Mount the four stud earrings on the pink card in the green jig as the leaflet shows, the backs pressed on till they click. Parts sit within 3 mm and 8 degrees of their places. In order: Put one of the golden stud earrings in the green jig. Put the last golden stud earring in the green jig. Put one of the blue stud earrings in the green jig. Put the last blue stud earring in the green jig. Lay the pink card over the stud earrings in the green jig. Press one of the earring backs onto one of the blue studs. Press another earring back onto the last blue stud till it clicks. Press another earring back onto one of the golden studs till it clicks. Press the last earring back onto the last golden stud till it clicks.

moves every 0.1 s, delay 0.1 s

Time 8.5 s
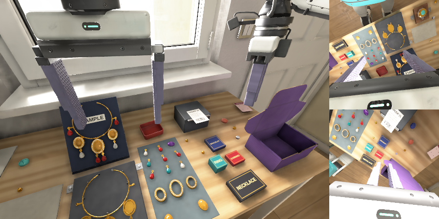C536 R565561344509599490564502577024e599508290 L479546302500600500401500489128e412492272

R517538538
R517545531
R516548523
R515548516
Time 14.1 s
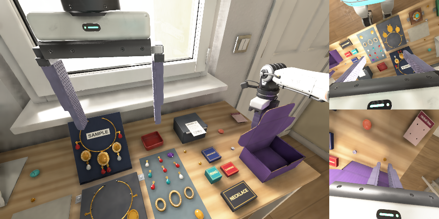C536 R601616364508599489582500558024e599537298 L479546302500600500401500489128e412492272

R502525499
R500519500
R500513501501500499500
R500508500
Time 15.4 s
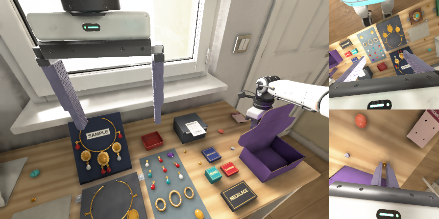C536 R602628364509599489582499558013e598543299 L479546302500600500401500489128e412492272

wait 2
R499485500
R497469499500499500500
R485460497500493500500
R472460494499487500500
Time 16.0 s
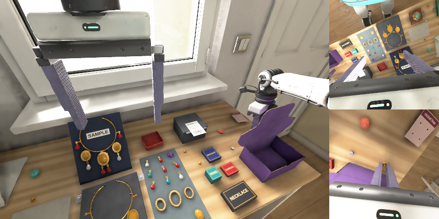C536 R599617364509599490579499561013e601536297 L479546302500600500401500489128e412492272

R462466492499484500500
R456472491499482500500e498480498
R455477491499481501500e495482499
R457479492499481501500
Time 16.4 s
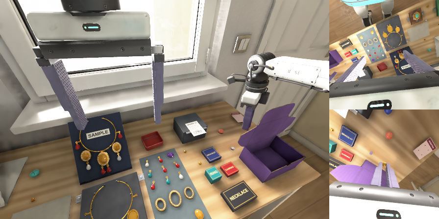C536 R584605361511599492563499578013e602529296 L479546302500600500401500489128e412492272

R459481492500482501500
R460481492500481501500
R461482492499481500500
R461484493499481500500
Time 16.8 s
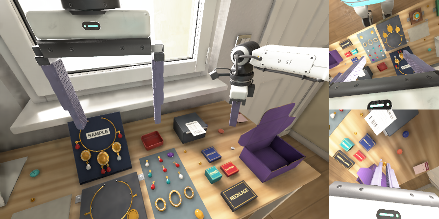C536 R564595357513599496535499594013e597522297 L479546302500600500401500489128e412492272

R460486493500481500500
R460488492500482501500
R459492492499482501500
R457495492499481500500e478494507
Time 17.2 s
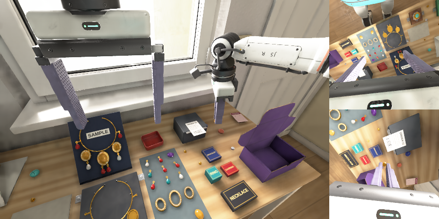C536 R547590354514599499508500600013e589520300 L479546302500600500401500489128e412492272

R456498491500481500500e476493507
R455499491500481501500
R453500491500481501500
R450500491500482500500
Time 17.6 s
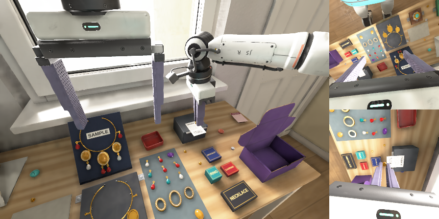C536 R527589350513599503478500598013e578518303 L479546302500600500401500489128e412492272

R449502490500483500500
R452505490500484501500
R461512492500488501500
R472519495500492500500
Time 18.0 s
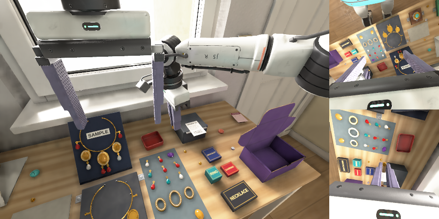C536 R507592346512599506457500590013e564520306 L479546303500600500401500489128e412492272

R484521497
R494518499
R500511500
hold
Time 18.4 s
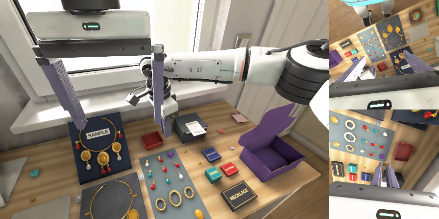C536 R502599345512599506454500589013e560523307 L479546302500600500401500489128e412492272

hold
hold
B500500502
B500500507
B500500515
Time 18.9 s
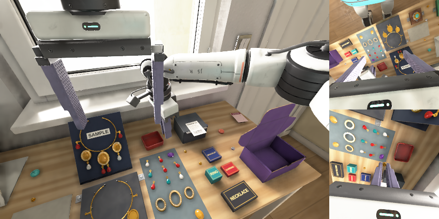C536 R503599345512599506454500589013e561523307 L479546302500600500401500489128e412492272

B500500523
R499500500 B500500531
B500500538
R499500500500499500500 L499500500 B499500545
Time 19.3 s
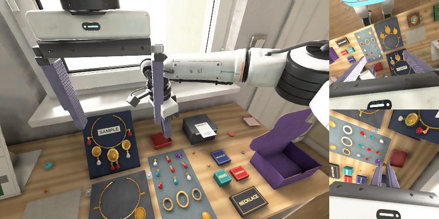C536 R502599345512599506454500589013e562523306 L479546302500600500401500489128e413492273

R499500500 B499500552
B500500558
B501500564
R499500500 B500500568
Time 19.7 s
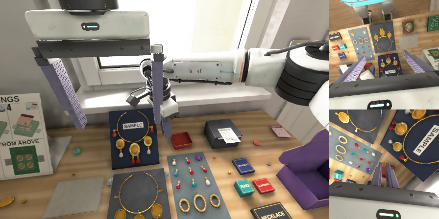C536 R502599345512599506453500588013e560523307 L479546303500600500401500489128e412492272

B500500572
L499499499 B500500576
B500500579
B500500581
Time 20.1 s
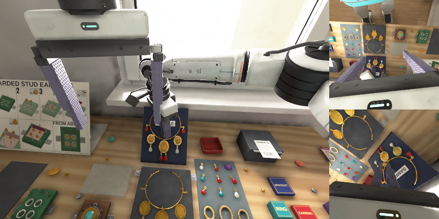C536 R502599345512599506453500588013e563523305 L479546302500600500401500489128e414492274

B500500583
B500500583
B500500583
B500500582
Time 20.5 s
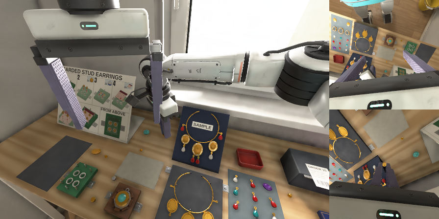C536 R502599345512599506453500588013e563523305 L479546302500600500401500489128e414492274

B500500580
B500500577
B500500574
B500500570
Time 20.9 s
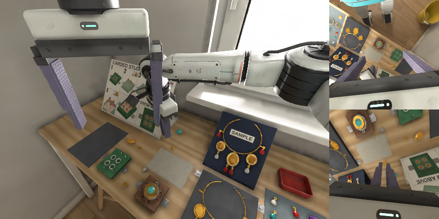C536 R502599345512599506453500588013e560523307 L479546302500600500401500489128e412492271

B500500565
B500500560
L501500500 B500500554
R501500500 B500500548
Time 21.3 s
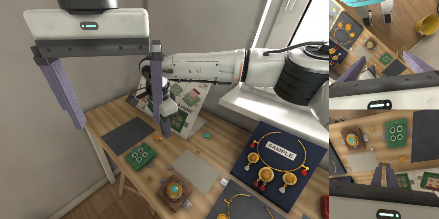C536 R502599345512599506453500588013e560523307 L479546302500600500401500489128e412492272

B500500541
B500500534
B500500526
B500500518
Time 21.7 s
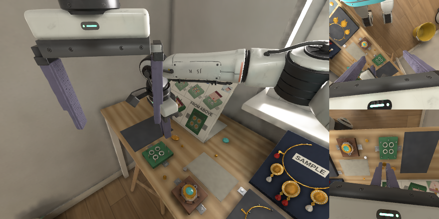C536 R502599345512599506453500588013e560523307 L479546302500600500401500489128e412492272

R501500500 L501500500 B500500510
hold
R501500500
hold
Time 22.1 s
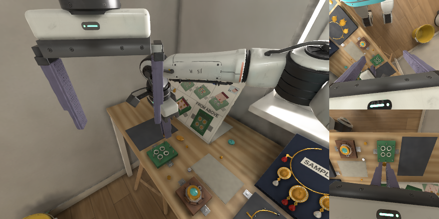C536 R502599345512599506453500588013e561523307 L479546302500600500401500489128e412492272

hold
R500512498500497500500
R501524497500494500500
R502530496500493500500
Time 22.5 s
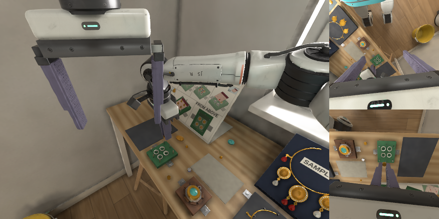C536 R502603344512599507451500587013e561524307 L479546302500600500401500489128e412492272

R501529497500492500500
R501524498500493500500
R500517499500496500500
R500509499
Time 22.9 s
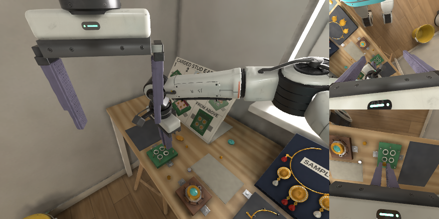C536 R503614343511599508442500581013e562530308 L479546302500600500401500489128e412492272

hold
hold
R500500500
R500502500
R500509501
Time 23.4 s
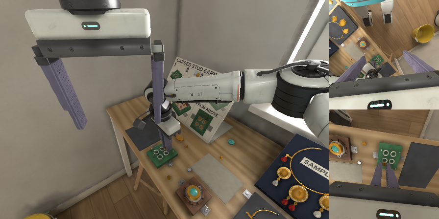C536 R503616343511599508442500581013e562531308 L479546302500600500401500489128e412492272

R500515501
R500515500
R500511500
R500508500
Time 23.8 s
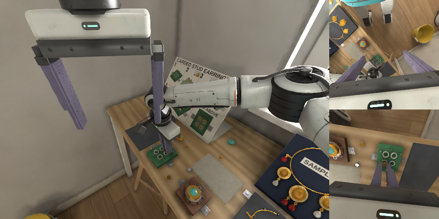C536 R503621343511599508442500581013e562534308 L479546302500600500401500489128e412492272

R500505500
hold
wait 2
R500500500500500500504
hold
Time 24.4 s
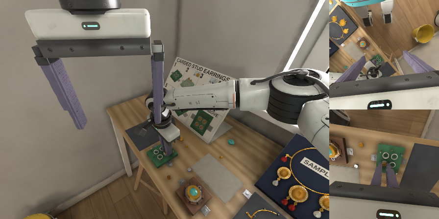C536 R503623343511599508442500581013e561535308 L479546302500600500401500489128e412492272

hold
hold
hold
hold
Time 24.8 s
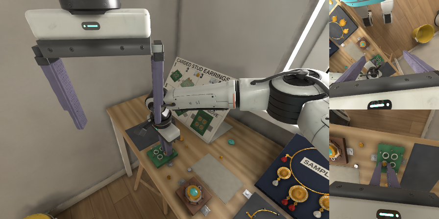C536 R503623343511599508442500581017e561535308 L479546302500600500401500489128e412492272

R500486500 L489500499
R500473497500501500503 L478500497
R501472488499507502500 L472500496
R502479479498514503505 L473500497
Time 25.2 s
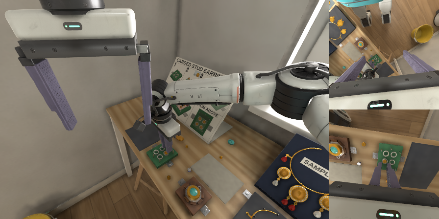C536 R503616342511599508443500582017e562532308 L473546302500600501401500489128e408493270

R503487475498517503500 L478500498
R503495473498517504503 L484500498
R503500472498517504500 L492500499
R503502473498516504500e516496497 L498500500
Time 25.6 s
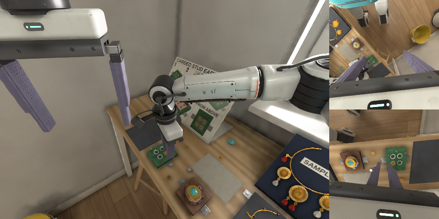C536 R504611330506600503468499595025e571528307 L464546301500600501401500489128e400495267

R502505473498516504500e514497497 Le501497498
R502508475499515504500
R502512482499510503500
R501513491499505501500
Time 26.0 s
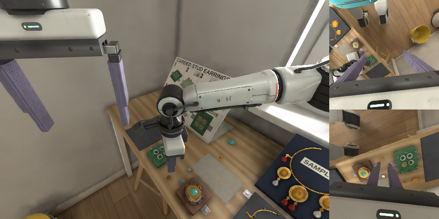C536 R505613320501600501487499599025e576527306 L464546301500600500401500489128e400495266

R500509496
hold
R500500500
L500500500
R500502501
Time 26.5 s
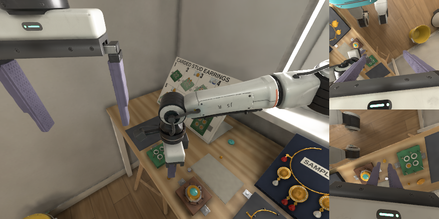C536 R505617319500600500489500599025e576529306 L464546301500600500401500489128e400495266

R500511501500500501500
R500521500
R501523500
R500519500
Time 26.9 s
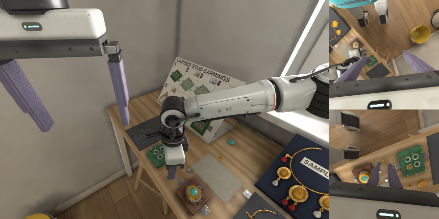C536 R505623319500600500489500599025e576533307 L464546301500600500401500489128e400495266

R500513500
R500508500
hold
R500501500
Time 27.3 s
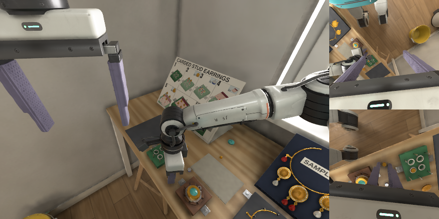C536 R505628319500600500489500599025e576535307 L464546301500600500401500489128e400495266

R500500501500501500486
hold
hold
hold
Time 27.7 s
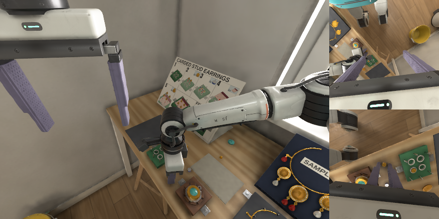C536 R505628319500600500490500600019e576535307 L464546301500600500401500489128e400495266

hold
hold
R500485500
R499471503500498500500
R497468513500492500500
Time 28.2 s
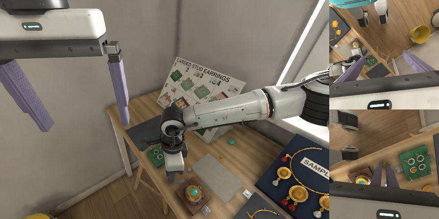C536 R505623319499600500490500599013e576532306 L464546301500600500401500489128e400495266

R494473524500486500500
R493482530500483500500
R493491532500482500500
R493496532500482500500
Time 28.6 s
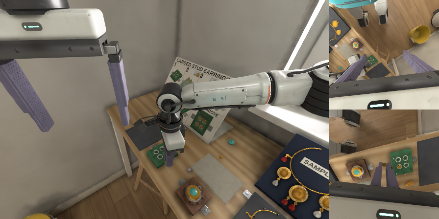C536 R503614328499600500473500596013e574530307 L464546301500600500401500489128e400495266

R493498533500482500500
R492501532500484500500
R493503530501486500500
R495506522501490500500
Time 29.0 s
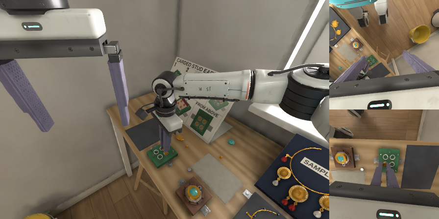C536 R500613342500600499449501586013e566533308 L464546301500600500401500489128e400495266

R497509514501495500500
R498507507
hold
R500500500
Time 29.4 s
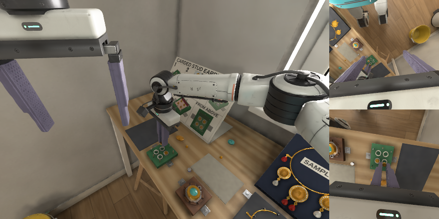C536 R498616349500600500441500581013e561536308 L464546301500600500401500489128e400495266

hold
R501501500
R501508500
R501516500
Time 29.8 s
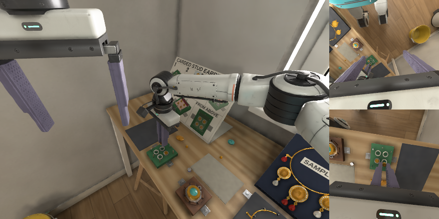C536 R499616349500600500441500581013e561537309 L464546301500600500401500489128e400495266

R500516500
R500512501
R500507500
R500504500
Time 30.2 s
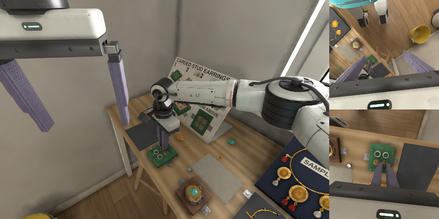C536 R499622349500600500441500581013e561540309 L464546301500600500401500489128e400495266

R500502500
hold
hold
hold
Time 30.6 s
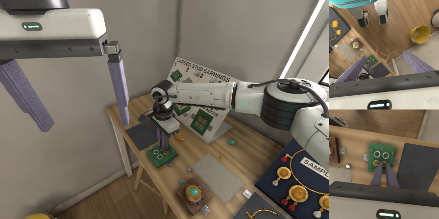C536 R499623349500600500441500581013e561540309 L464546301500600500401500489128e400495266

R500500500500500500504
hold
hold
hold
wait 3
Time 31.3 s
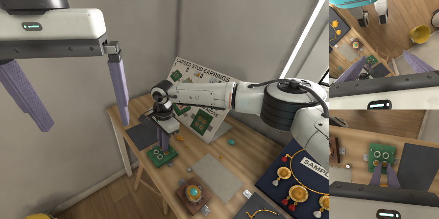C536 R499623349500600500441500581017e561540309 L464546301500600500401500489128e400495266

R501485499e501487500
R504472497500498500503e506481500
R513470489500492500500
R523479480500486500506
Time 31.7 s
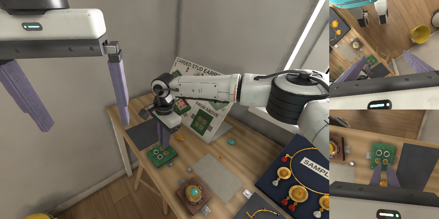C536 R501614347500600500437500578017e565534308 L464546301500600500401500489128e400495266

R529488477500483499500
R529495476499482499500
R528500475499482500500
R528502476499482500500
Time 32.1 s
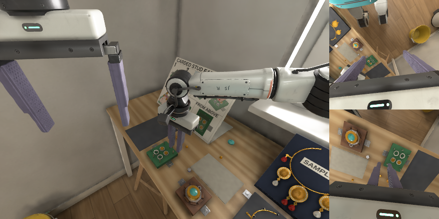C536 R512611338500600500421500561023e577531306 L464546301500600500401500489128e400495266

R527505478499484499500
R524508480499487499500
R516511486500492500500
R509513492500496500500
